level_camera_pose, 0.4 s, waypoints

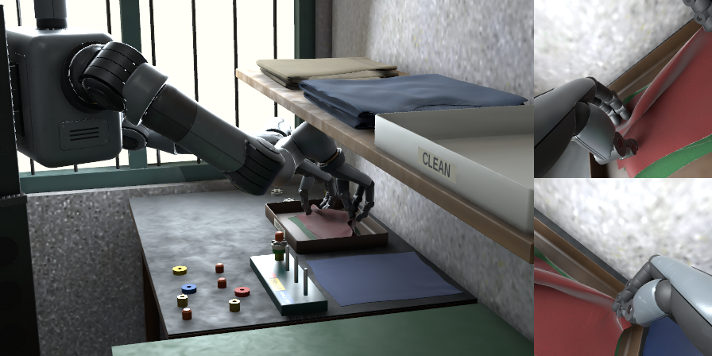R 195 567 1815, 0 100 -1, 97 0 25, 0, tips 14 43 123, 23 44 123, 6 54 126, -13 48 121. L 121 604 1976, -1 100 0, -97 -1 -25, 31, tips 17 -22 123, 25 -69 125, 6 -70 125, -15 -71 121. Base. Camera 633, 0 26 97, 100 1 0
R549642704500600499597500525000t500500500i500500500m500500500r500500500 L530651744499600500403499475031t500500500i500500500m500500500r500500500 B500500500

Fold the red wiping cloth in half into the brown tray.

Rt511545470i498477485m500481490 L530651744499600500403499475017t500494500i499510500m500508500r500506500
